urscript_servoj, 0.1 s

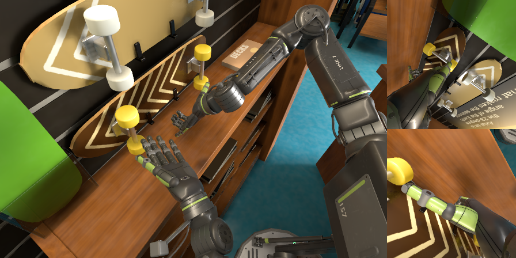R joints -43 129 41 117 58 -60 -87, 565 -321 105, 95 -29 -7, -6 5 -100, 49, tips 123 19 41, 23 81 105, 5 84 111, -13 79 106, -40 123 85. L joints 96 29 -100 110 139 36 113, 518 -86 245, 21 -60 77, -67 49 56, 28, tips 56 -104 74, 26 -140 101, 5 -154 102, -18 -145 98, -40 -123 85. Torso joints 432. Camera 403 181 616, 12 -62 -77, -99 -15 -3
servoj([-0.7463, 2.2576, 0.7196, 2.0467, 1.0178, -1.0388, -1.5258]) # right
rq_move(126) # right
set_thumb([0.123, 0.019, 0.041]) # right
set_index([0.023, 0.081, 0.105]) # right
set_middle([0.005, 0.084, 0.111]) # right
set_ring([-0.013, 0.079, 0.106]) # right
set_little([-0.040, 0.123, 0.085]) # right
servoj([1.6669, 0.5035, -1.7475, 1.9180, 2.4262, 0.6361, 1.9695]) # left
rq_move(180) # left
set_thumb([0.056, -0.104, 0.074]) # left
set_index([0.026, -0.140, 0.101]) # left
set_middle([0.005, -0.154, 0.102]) # left
set_ring([-0.018, -0.145, 0.098]) # left
set_little([-0.040, -0.123, 0.085]) # left
set_torso([0.432])

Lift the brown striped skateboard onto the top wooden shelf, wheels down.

servoj([-0.7921, 2.3455, 0.7594, 1.8722, 1.2869, -1.0830, -1.6310]) # right
set_index([0.023, 0.081, 0.106]) # right
set_ring([-0.014, 0.079, 0.106]) # right
set_little([-0.040, 0.122, 0.085]) # right
servoj([1.6692, 0.4601, -1.7505, 1.9402, 2.5606, 0.7683, 1.9261]) # left
rq_move(182) # left
set_thumb([0.055, -0.104, 0.074]) # left
set_index([0.027, -0.143, 0.097]) # left
set_middle([0.005, -0.153, 0.102]) # left
set_ring([-0.018, -0.144, 0.097]) # left
